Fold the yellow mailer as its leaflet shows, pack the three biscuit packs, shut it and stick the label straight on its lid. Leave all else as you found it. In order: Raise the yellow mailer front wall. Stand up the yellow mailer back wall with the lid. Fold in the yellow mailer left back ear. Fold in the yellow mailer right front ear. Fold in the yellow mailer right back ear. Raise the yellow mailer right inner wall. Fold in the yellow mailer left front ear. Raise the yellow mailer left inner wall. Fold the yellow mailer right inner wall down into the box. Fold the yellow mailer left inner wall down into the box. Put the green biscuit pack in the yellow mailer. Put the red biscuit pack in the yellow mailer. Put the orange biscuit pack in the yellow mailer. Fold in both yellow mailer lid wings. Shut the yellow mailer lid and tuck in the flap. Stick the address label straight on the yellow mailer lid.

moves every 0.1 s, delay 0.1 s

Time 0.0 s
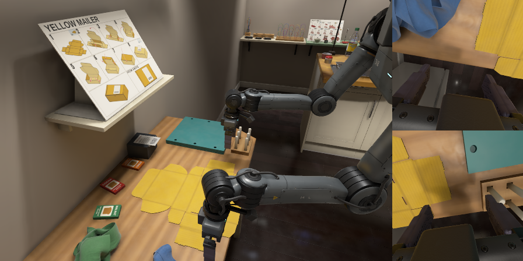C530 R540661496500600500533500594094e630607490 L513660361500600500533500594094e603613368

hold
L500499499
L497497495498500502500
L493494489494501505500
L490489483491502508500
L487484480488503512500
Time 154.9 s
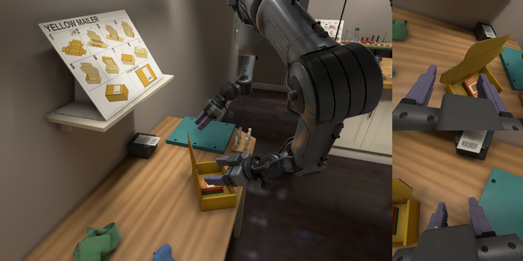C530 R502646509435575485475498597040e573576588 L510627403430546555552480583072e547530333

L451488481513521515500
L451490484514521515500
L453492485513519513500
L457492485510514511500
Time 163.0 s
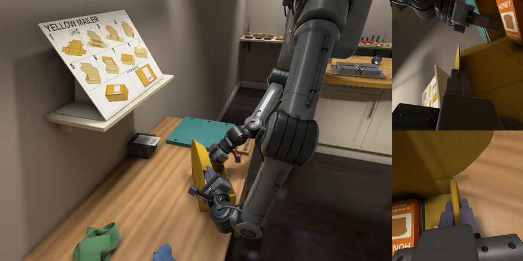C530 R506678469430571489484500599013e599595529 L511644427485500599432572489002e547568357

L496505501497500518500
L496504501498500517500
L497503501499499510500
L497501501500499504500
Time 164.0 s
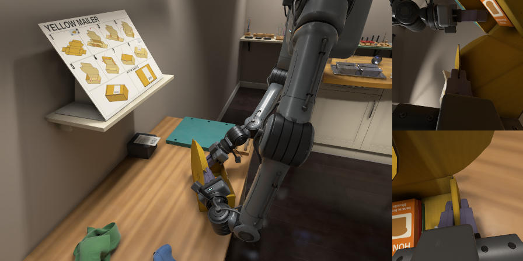C530 R506678469430571489485500599013e599595528 L509645426485500599418556487002e547570360

L502497502503499482500
L504496502504499477500
R500500500500499500500 L504496502504499476500
L503495502504499476500
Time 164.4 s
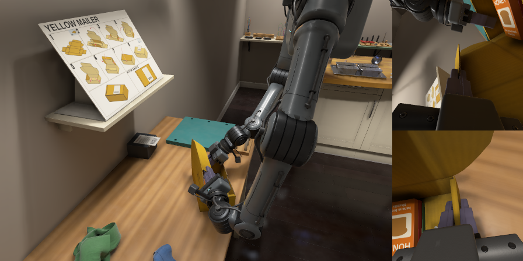C530 R506678469430571489485500599013e599595528 L511643427485500599439579490002e547567356

L502494501504499476500
L501494501504499476500
L501494501504500476500
L501494501504500477500
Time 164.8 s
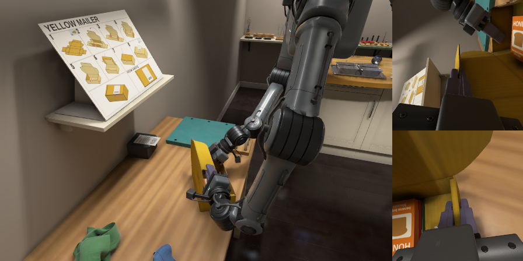C530 R506678469430571489484500599013e599595529 L511641427484500599467594494002e547564353

L500494501504500479500
L500494501504499479500
L500495501503499480500
L500497501502500488500
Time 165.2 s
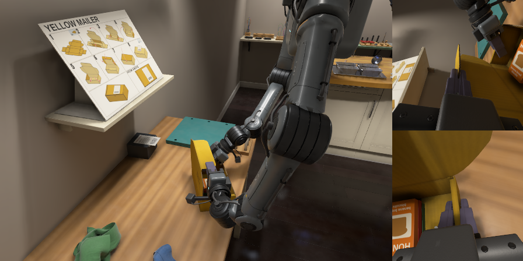C530 R506678469430571489484500599013e599595529 L512638427484500599500600500002e548561350

hold
hold
L500500500
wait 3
R500500499500500500521 L500500500500500500540
hold
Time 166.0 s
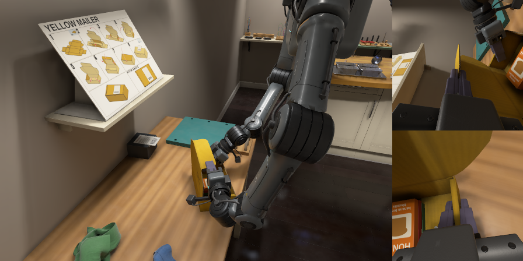C530 R506678469430571489484500599013e599595529 L511637427484500599507600501002e548560349

hold
hold
hold
hold
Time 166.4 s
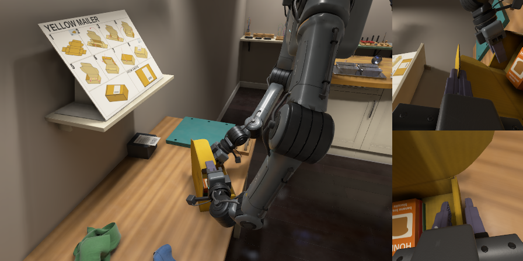C530 R506678469430571489484500599034e599595528 L511637427485500599507600501017e548560349

hold
hold
R501500501500500500503
R509491502 L501500491
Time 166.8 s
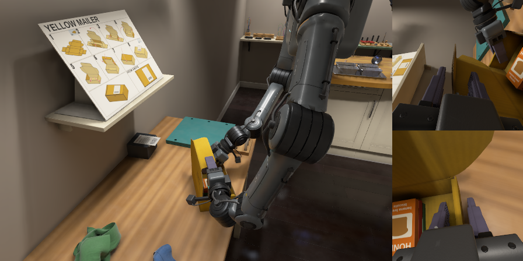C530 R506678469430571489484500599034e599595528 L511637427484500599507600501042e548560349

R520480503500500500506 L503501480500500500505
R529473504 L505501471
R531469506500499500500 L506501467500499500500
R519474507500489501500 L504502469498496490500
